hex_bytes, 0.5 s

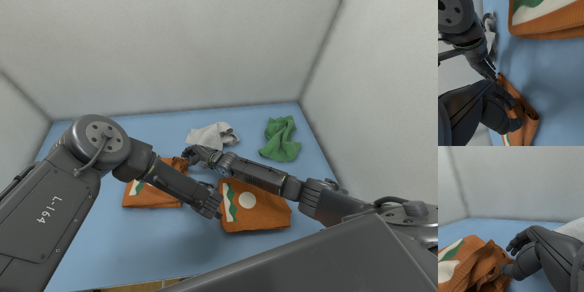R -134 655 401, -77 63 -9, -25 -16 96, 24, tips 13 21 104, 18 58 105, 3 58 105, -10 58 102, -23 60 91. L -130 653 254, -66 74 -8, -7 -17 -98, 25, tips 13 -21 105, 18 -58 105, 3 -58 105, -11 -58 102, -23 -59 92. Base. Head -17 54. Camera 1498, 0 81 58, 100 0 0

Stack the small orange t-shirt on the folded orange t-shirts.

7A67F170285F7047E8B1C80080080080080080080080080080080080080080080084C7ED74685194D82CB11800800800800800800800800800800800800800800800800800800800800
